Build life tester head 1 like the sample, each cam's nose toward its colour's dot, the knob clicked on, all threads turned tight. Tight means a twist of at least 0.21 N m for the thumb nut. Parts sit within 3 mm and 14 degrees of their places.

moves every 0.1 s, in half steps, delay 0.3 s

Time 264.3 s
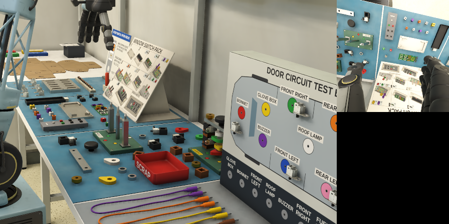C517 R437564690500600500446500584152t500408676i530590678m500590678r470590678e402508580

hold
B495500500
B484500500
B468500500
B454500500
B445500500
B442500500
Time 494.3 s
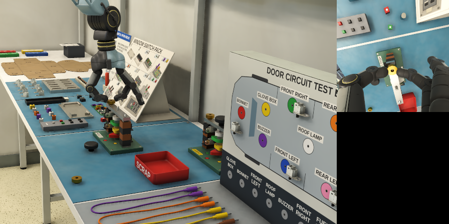C517 R454609648510600500599490503018t500477658i530597675m500518660r470597675e389466580

R502502498500596500500
R502502498500596500500
R502502498500594498500
R502502498498590500500
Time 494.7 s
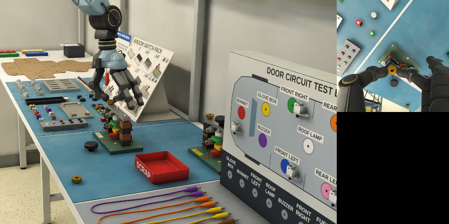C517 R454609648508600494584490447018t500477658i530595676m500518660r470596676e386468585

R502502498498580500500
R502502498498568500500
R502502498500550500500
R502502498500534500500
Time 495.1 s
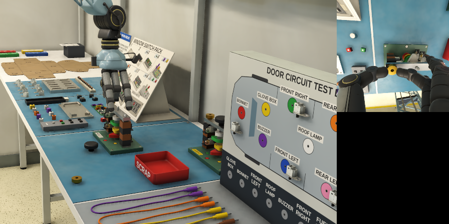C517 R454609647502600490528490404018t500477658i530595676m500518660r470596676e382471593

R502502498500520500500
hold
hold
Rt500509496m500486492
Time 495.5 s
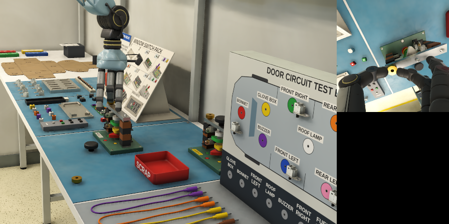C517 R454609647500600490501490400019t500477658i530595676m500519661r470596676e381472595

Rt500503499m500495498
Rt500499500m500501500
hold
Rt500499500
R500502498t500498500m500502500
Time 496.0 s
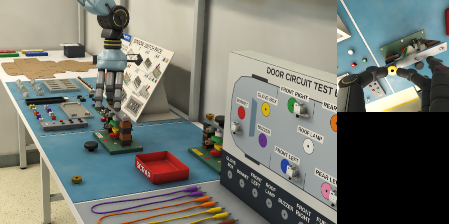C517 R454609647500600490500490400019t500476658i530595676m500519661r470596676e381472595

Rt500496500m500504500
Rt500492501i500510495m500508500r500510495
Rt500489500i500517491m500510500r500517490
Rt500488501i500523486m500511499r500517490
Rt500493501i500519487r500515490
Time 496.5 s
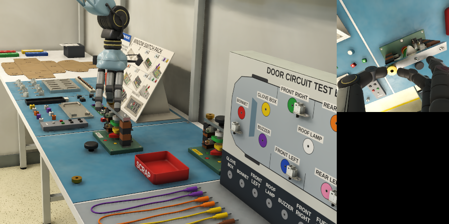C517 R454609647500600490500490400024t500474658i530595676m500521661r470596676e381472595

Rt500497501i500510492r500514489
Rt500500499i500507494r500511491
Rt500501499m500501500
Ri500504496
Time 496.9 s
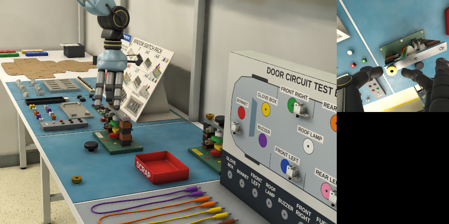C517 R454609647500600490500490400046t500463659i530619662m500532660r470615665e381472596

hold
R500496500r500501499
R500490498
R500482494500498500500
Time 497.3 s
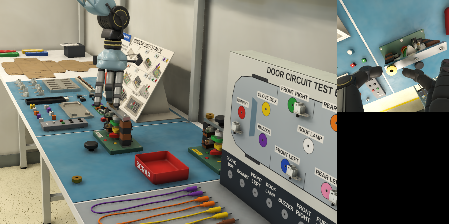C517 R454609647500600490500490400047t500463658i530623658m500534660r470624658e381472596

R497482480500490500500
R494488462500480500500
R491500432502466500500
R489510404502454502500
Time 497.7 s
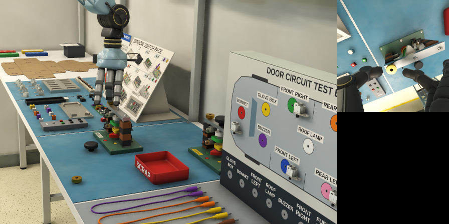C517 R454607646500600490502490400047t500463658i530624657m500534660r470624657e380471593

R487520385502446502500
R486530381502442502500
R482536381502442502500
R484536379502442502500
